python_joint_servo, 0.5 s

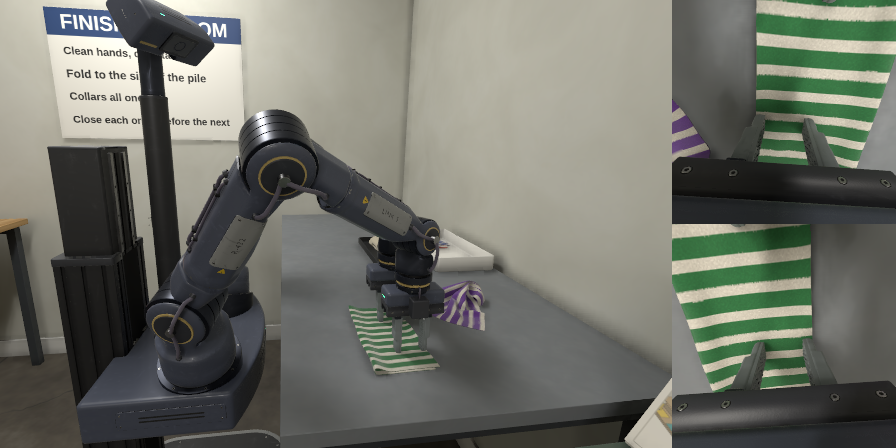R joints 13 29 24 99 -37 61 -62, 472 -210 14, 2 0 -100, 100 0 2, 41. L joints -33 52 8 77 -25 65 -39, 472 -86 15, 2 0 -100, -100 0 -2, 41. Torso joints 369. Base. Camera 228 -818 401, 15 96 -22, 99 -15 1
right.servo_j([0.235, 0.512, 0.422, 1.726, -0.639, 1.069, -1.083])
right.gripper.move(0.041)
left.servo_j([-0.571, 0.912, 0.140, 1.338, -0.441, 1.143, -0.675])
left.gripper.move(0.041)
torso.move(0.369)
base.move(0.000, 0.000, 0.000)

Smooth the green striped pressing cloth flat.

right.servo_j([0.231, 0.535, 0.419, 1.693, -0.639, 1.082, -1.091])
right.gripper.move(0.055)
left.servo_j([-0.562, 0.929, 0.140, 1.305, -0.440, 1.158, -0.691])
left.gripper.move(0.055)
